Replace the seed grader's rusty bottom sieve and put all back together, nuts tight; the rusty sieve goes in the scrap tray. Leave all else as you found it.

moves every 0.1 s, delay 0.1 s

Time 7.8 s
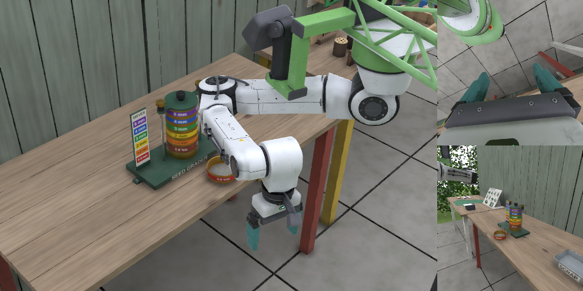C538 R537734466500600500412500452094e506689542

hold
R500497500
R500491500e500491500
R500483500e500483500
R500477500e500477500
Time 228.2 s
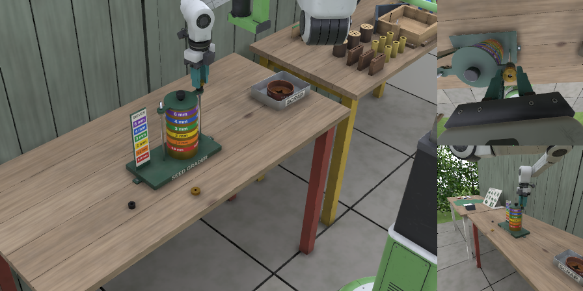C538 R492737635500600500570500572029e560650672

R499500501500556500500
R499500501500556500500
R499500501500556500500e503506501
R499500501500554500500
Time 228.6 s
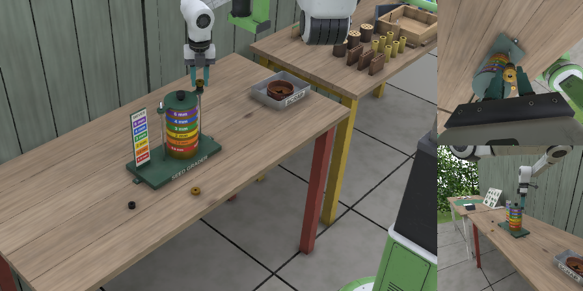C538 R492737635500600500600500496029e560651672

R500500501500545500500
R500500501500532500510
R500499501500517500509
R500499501500506500500
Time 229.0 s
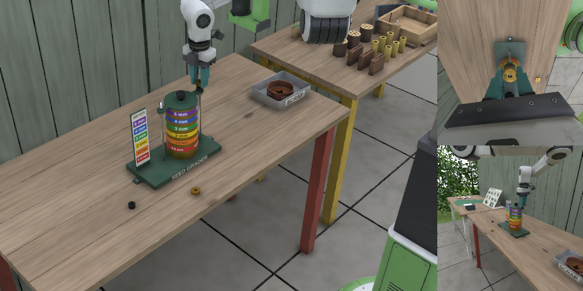C538 R491737635500600500581500442029e561653672

hold
hold
hold
R500500499500496500500
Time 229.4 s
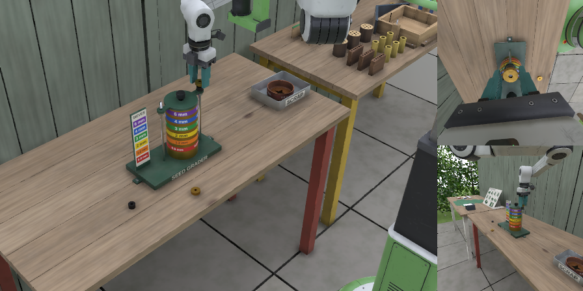C538 R491737635500600500580500440038e561653672

R500500499500477500500
R500500500500456500500
R500500500500446500500
R501500500500444500500
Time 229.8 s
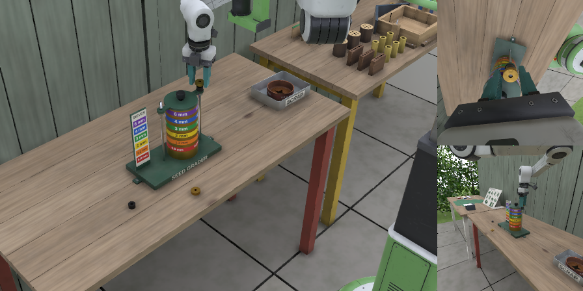C538 R491737635500600500598500480038e561653672

R501500500500444500500
R500499500500445500500
R500499500500445500500
R500500500500444501500
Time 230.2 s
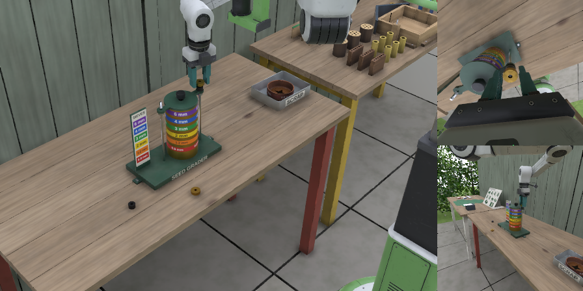C538 R491737635501600500581500559038e560651672

R500500500500444501500
R500499500500444500500
R500499499500444500500
R500500499500444500500
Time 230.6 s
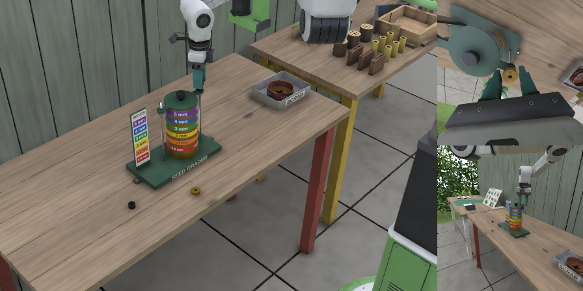C538 R491737635500600500510500600038e560650672

R500500500500444500500
R500500500500445500500
R500500500500445500500
R500500500500444500500
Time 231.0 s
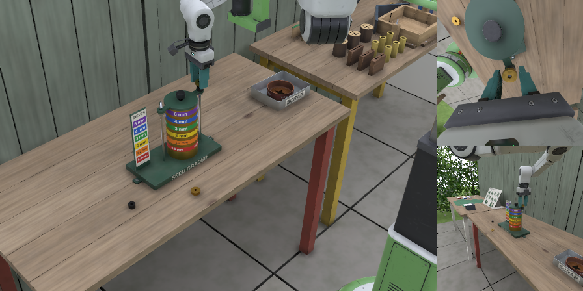C538 R491737635500600500433500574038e559649672

R500499500500444500500
R501499500500444500500
R501500500500444500500
R500500500500445500500
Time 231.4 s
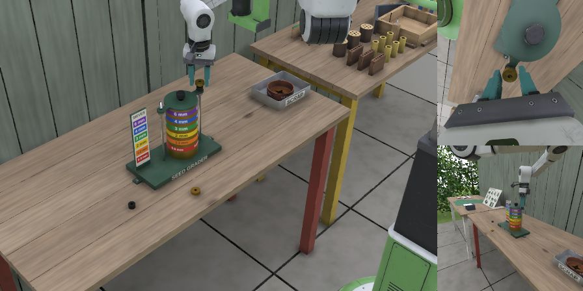C538 R492737635500600500400500500038e559648672

R500499500500445500500
R500499500500444500500e501501500
R500500500500444500500
R500500499500446500500
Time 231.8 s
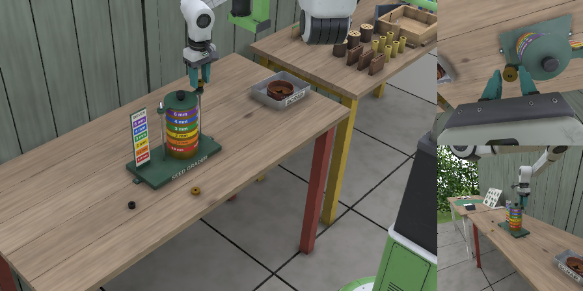C538 R491737635500600500433500426038e559647672

R500499499500456500500
R500500500500468500479
R500500500500482500500
R500500500500493500500
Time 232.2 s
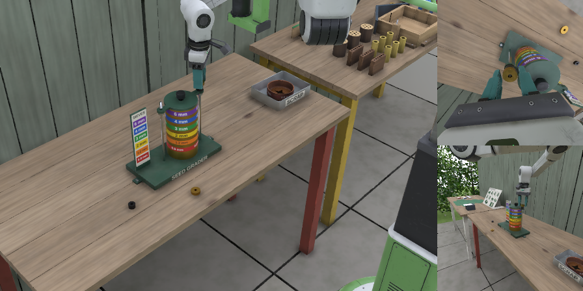C538 R491737635500600500486500401038e559647672

R500500500500498500500
hold
hold
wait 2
R500500500500523500500
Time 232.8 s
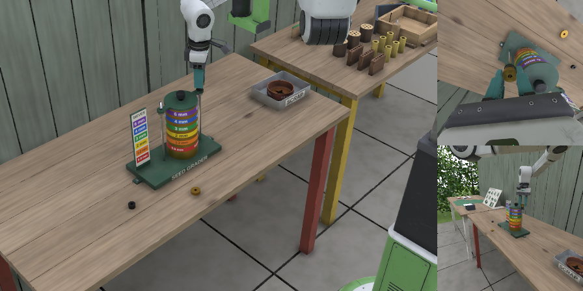C538 R491737635500600500489500401029e559647672

R500500500500547500500
R500500500500555500500
R500500500500556500500
R500500500500556500500
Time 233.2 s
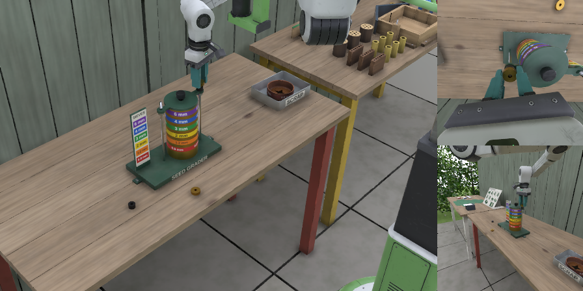C538 R491737635500600500439500421029e559647672

R500500500500556500500
R500500499500556500500
R500500499500556500500e502506501
R500500499500556500500
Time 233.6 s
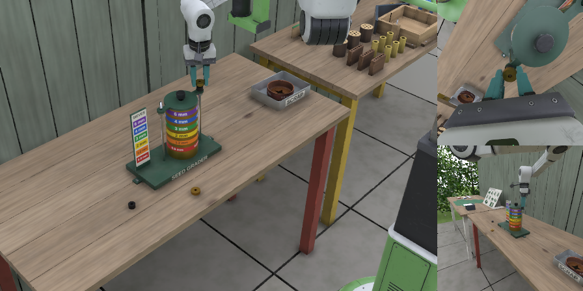C538 R492737635500600500400500493029e559648672

R500500499500556500500
R499500500500556500500
R499500500500556500500
R499500500500556500500
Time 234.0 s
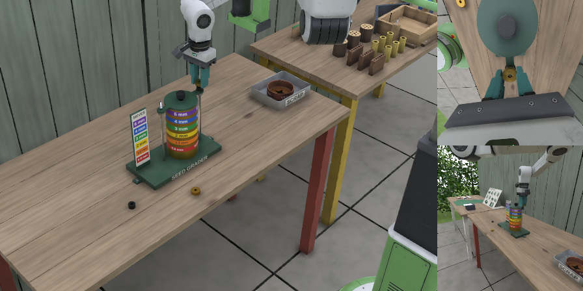C538 R492737635500600500428500569029e560649672

R499500500500556500500
R499500500500556500500
R499500500500556500500
R499500500500556501500
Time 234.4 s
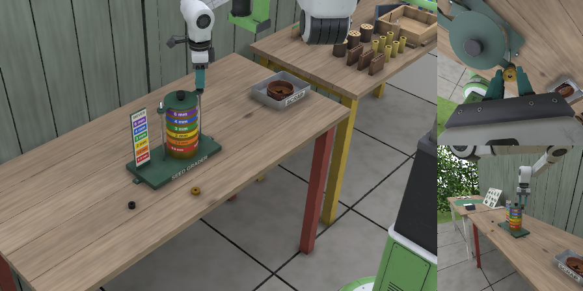C538 R492737635500600500503500600029e560650672

R499500500500556501500
R499500500500556500500
R499500500500556500500
R499500500500556500500
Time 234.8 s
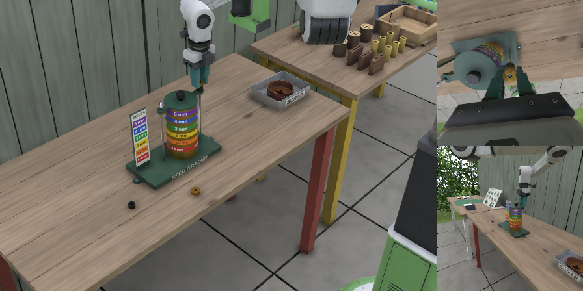C538 R492737635500600500577500564029e560651672

R499500501500556500500
R499500501500556500500
R500500501500554500500
R500500501500545500500
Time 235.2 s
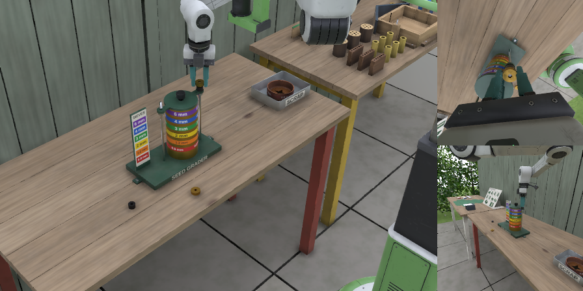C538 R492737635500600500599500486029e560652672

R500500500500532500510
R500499500500517500509
R500499500500506500500
hold
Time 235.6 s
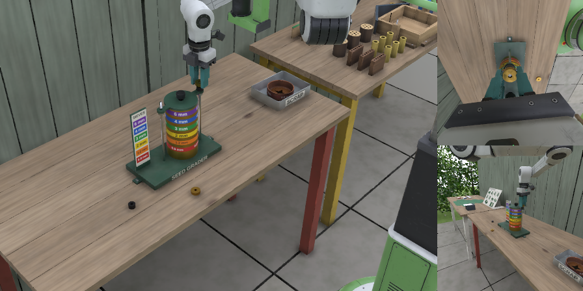C538 R491737635500600500580500441030e561653672

R500500500500496500500
R500500500500477500500
R500500500500456500500
R500500500500446500500
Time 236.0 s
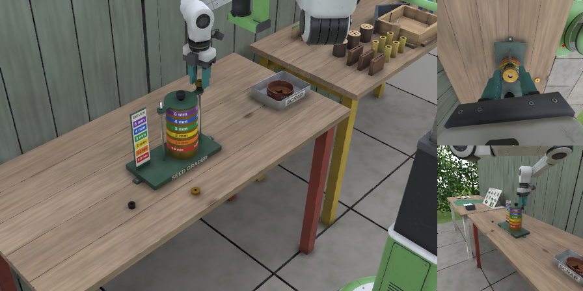C538 R491737635500600500588500452038e561653672

R501500500500444500500
R501500500500444500500
R500499500500444500500
R500499500500444501500
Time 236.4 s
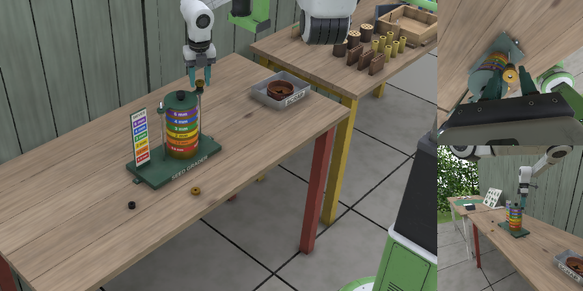C538 R492738635501600500595500531038e560651672

R500500500500445501500
R500500500500445500500
R500499500500444500500
R500499499500444500500
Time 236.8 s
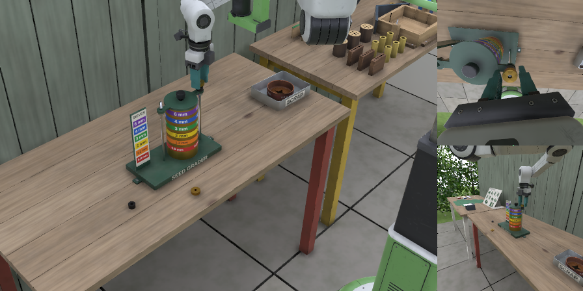C538 R491738635500600500541500591038e560650672

R500500499500444500500
R500500500500444500500
R500500500500445500500
R500500500500445500500
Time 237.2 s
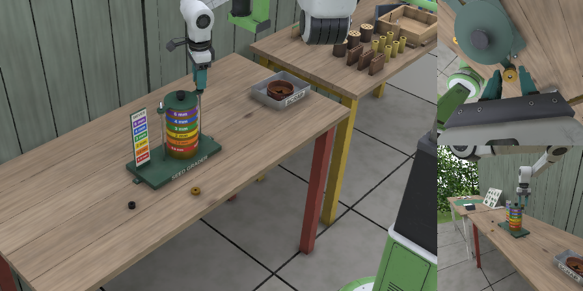C538 R491737635500600500459500591038e559649672

R500500500500444500500
R500499500500444500500
R500499499500444500500
R500499500500444500500
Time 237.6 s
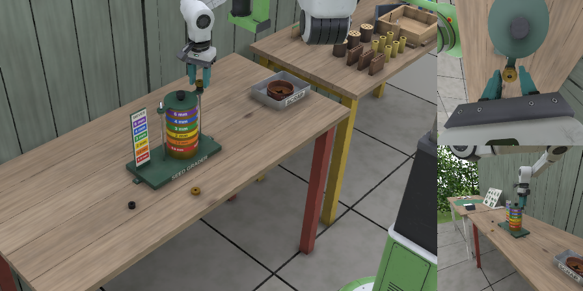C538 R491737635500600500405500531038e559648672

R501500500500444500500
R501500500500445500500
R500500500500445500500
R500499500500444500500
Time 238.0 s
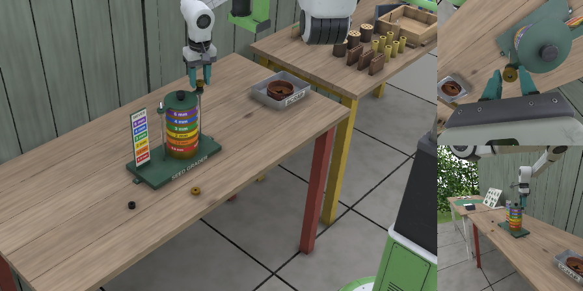C538 R492737635500600500413500450038e559647672

R500499500500446500500
R500500500500456500500
R500500500500468500479
R500500499500482500500
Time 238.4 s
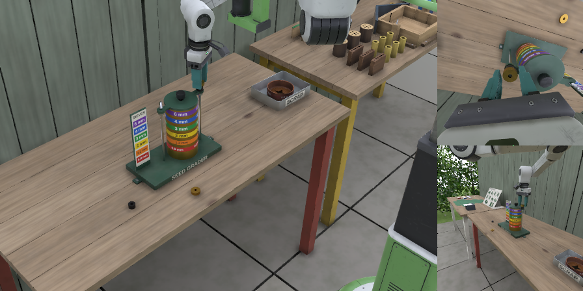C538 R491737635500600500472500404038e559647672

R500500500500493500500
R500500500500498500500
hold
hold
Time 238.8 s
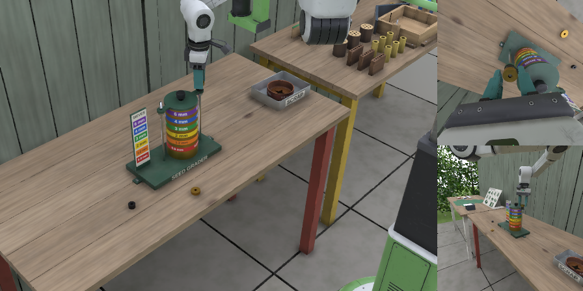C538 R491738635500600500489500401031e559647672

hold
hold
hold
R500499500500523500500
R500499500500547500500
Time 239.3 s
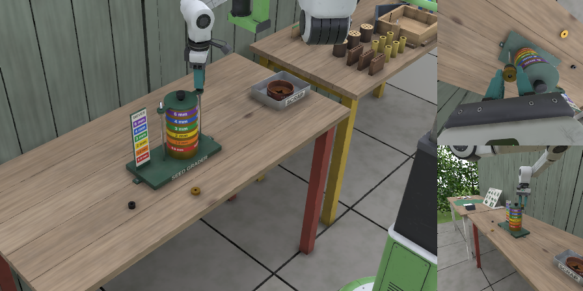C538 R491738635500600500485500401029e559647672

R500499500500555500500e500504500
R500499500500556500500
R500499500500556500500
R500499500500556500500
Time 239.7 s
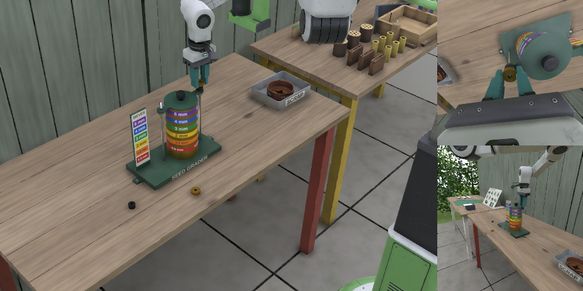C538 R491738635500600500417500444029e559648672

R500499499500556500500
R500499499500556500500
R500499499500556500500
R500499499500556500500
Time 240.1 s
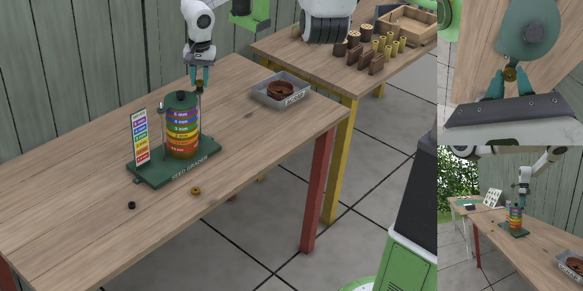C538 R492738635500600500403500524029e559649672

R499499499500556500500
R499499499500556500500
R499499500500556500500
R499499500500556500500
